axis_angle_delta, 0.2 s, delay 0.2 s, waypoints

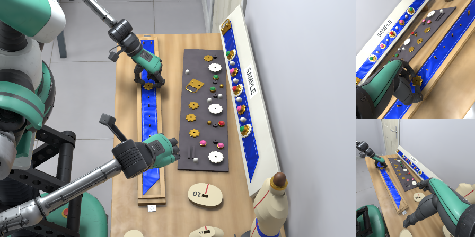R 391 -242 278, -21 37 -91, 80 60 6, 96, tips 15 -12 123, 21 106 124, 4 106 125, -13 107 122, -28 104 102. L 403 291 25, -1 0 -100, -93 38 1, 17, tips 17 -25 107, 17 -67 108, 6 -45 63, -11 -42 57, -22 -42 51. Base. Camera 394 -1116 1305, 6 70 -71, 100 -6 2

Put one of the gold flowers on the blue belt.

right position: 0.0 0.0 0.0; rotation: -0.82 0.58 -0.04 0.5; thumb: 0.0 0.0 0.0
left position: 0.0 0.0 -0.5; gripper: 0.2; thumb: 0.0 -0.9 -0.4; index: 0.2 1.1 -0.5; middle: 0.0 0.0 0.0; ring: 0.1 0.1 0.1; little: 0.0 0.0 0.0
base: 0.0 0.1 0.0
